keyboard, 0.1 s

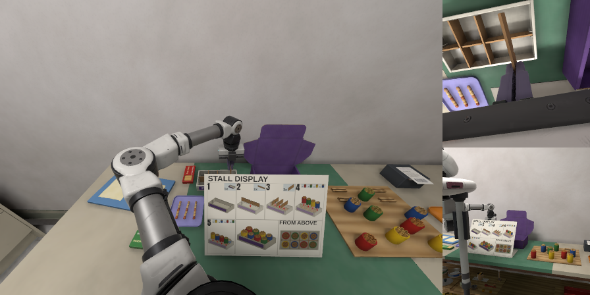R 44 495 525, 1 100 0, 100 0 8, 2. Base. Camera 1482, 0 58 81, 100 0 0

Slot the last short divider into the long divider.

> a4 w1 e1 x2
